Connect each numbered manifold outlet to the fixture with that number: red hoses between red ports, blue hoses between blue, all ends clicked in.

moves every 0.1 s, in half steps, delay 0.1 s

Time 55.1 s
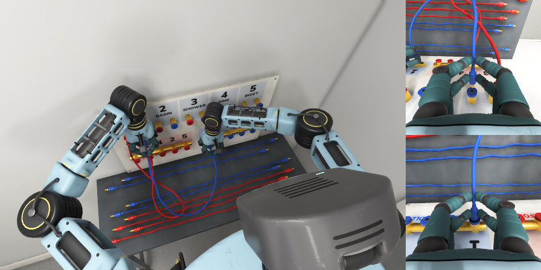C554 R509704380500600501404500472002t519491632i519510631m481513630r481491630e580633352 L453663355500600501405500468002t519509632i519491632m481487631r481510630e419627288

Rt500505495i500488493m500488494r500509495
R505496491t500489499i500510499m500506500r500490501
R509492478t500487499i500514500m500509500r500487501
R515486461t500486501i500517501m500510501r500486502
R523478440t500493501i500510501m500507501r500491501e534482505
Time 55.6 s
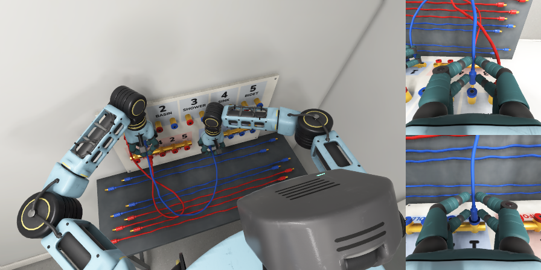C554 R509704379500600501404500472014t519484630i519514630m481517630r481485630e580633352 L453663355500600501405500468002t519509632i519491632m481487631r481510630e419627288

R529472423498498499500t500499501i500503501m500503501r500497501e542476505
R533466408t500501500i500499500m500500501r500501500
R536460398496500499500m500499500
R540450395496506499500
R541444396496514499500
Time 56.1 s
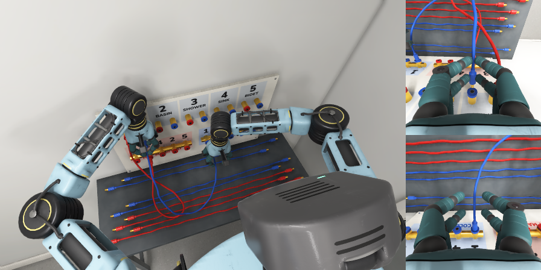C554 R515698363500600501404500472028t519478631i519523631m481523632r481477631e590628353 L453663355500600501405500468002t519509632i519491632m481487631r481510630e419628288

R545442399498518499500
R543440403498520499500e539468496
R541444410498520499500
R536452421498518499500
R527466441498514499500
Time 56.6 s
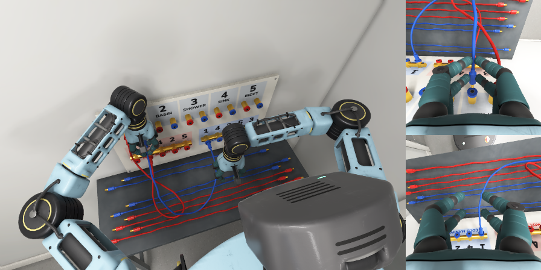C554 R523686342499600501401499483028t519478631i519522631m481522631r481478631e599622352 L453662355500600501405500468002t519509632i519491632m481487631r481510630e419627288

R517476461
R509488480
R505494491498502499500
hold
hold
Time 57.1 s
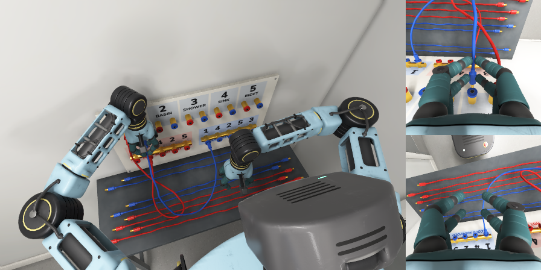C554 R527681334499600500401500489028t519478631i519522631m481522631r481478631e601620351 L453663355500600501405500468002t519509632i519491632m481487631r481510630e419627288

hold
hold
L498500506502500501500
L495500515504500501500
L492502525
L493500529
